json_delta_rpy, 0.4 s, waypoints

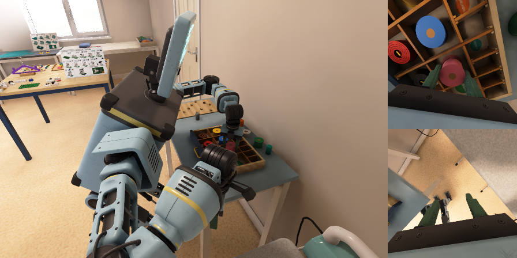R 359 -337 181, 0 0 -100, -18 -98 0, 63. L 458 159 53, 0 0 -100, 95 -32 0, 53. Base. Camera 329 -705 720, -6 84 -54, 100 6 -2

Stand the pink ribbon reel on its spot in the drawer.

{"left": {"position": {"x": 0.7, "y": -0.1, "z": -21.8}, "rotation": {"roll": 0.0, "pitch": -0.5, "yaw": 0.0}, "grip": 0.57}, "base": {"forward": -0.2, "left": 0.1, "turn_left": 0.0}}
